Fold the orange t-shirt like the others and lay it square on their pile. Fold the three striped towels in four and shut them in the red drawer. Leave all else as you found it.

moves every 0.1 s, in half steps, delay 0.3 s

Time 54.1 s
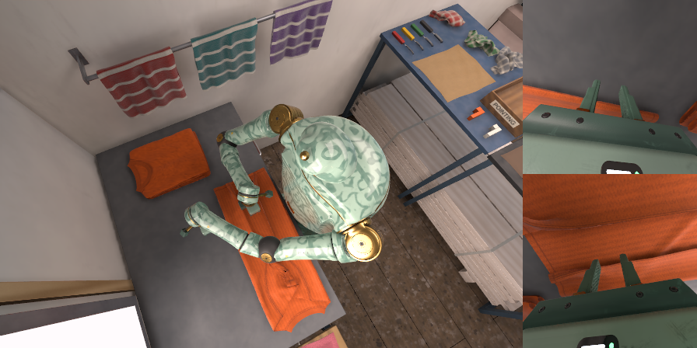C568 R488789329500600500545501411036e464753394 L443790308500600500454500589035e509738278

B474470500
B471467500
B470465501
B470465501
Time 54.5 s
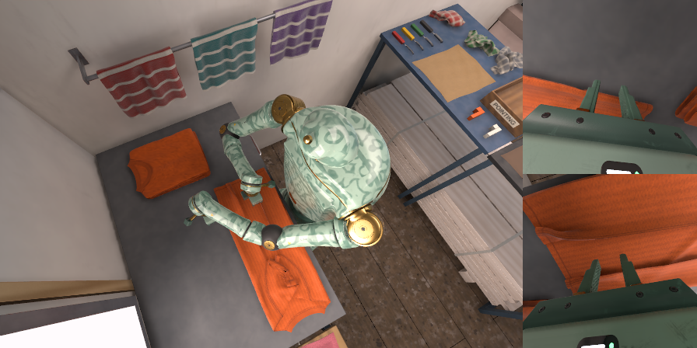C568 R491789342500600500545501411036e468753407 L446790322500600500454500589035e512738292

B472467500
B475471500
B479475500
B484481500
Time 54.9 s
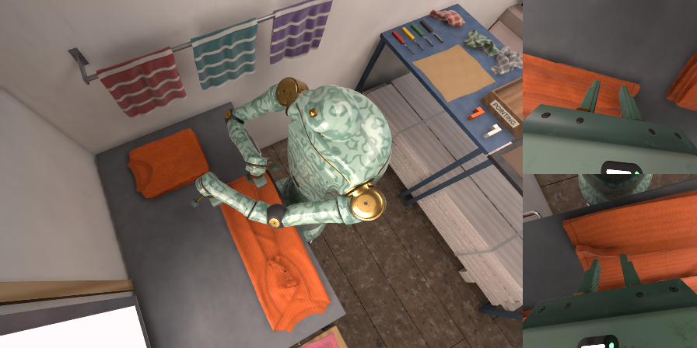C568 R496789362500600500545500411036e472753426 L451789341500600500454500589035e517738310

B489488500
hold
hold
hold
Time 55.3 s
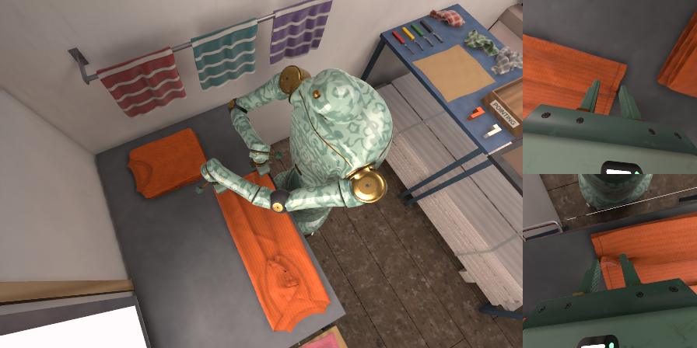C568 R499789373500600500545500411036e475753437 L454789352500600500454500589035e519738321

hold
hold
hold
hold
